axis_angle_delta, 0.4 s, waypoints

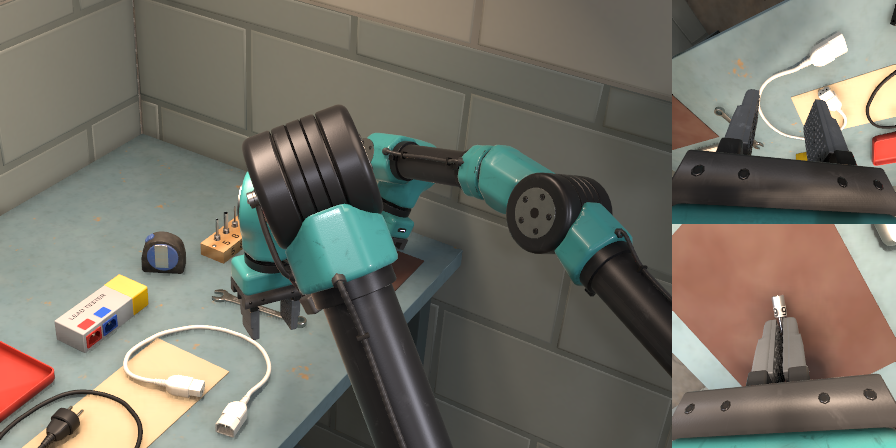R 830 -94 22, -3 42 -91, 99 10 1, 4. L 590 188 153, 0 0 -100, 0 100 0, 45. Camera -441 638 1047, 74 -39 -55, -44 -90 4

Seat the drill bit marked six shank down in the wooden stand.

right position: 0.6 0.4 2.3; rotation: -0.23 0.11 0.97 0.7; gripper: 0.0
left position: 0.0 0.0 0.0; rotation: 0.68 -0.67 -0.30 0.4
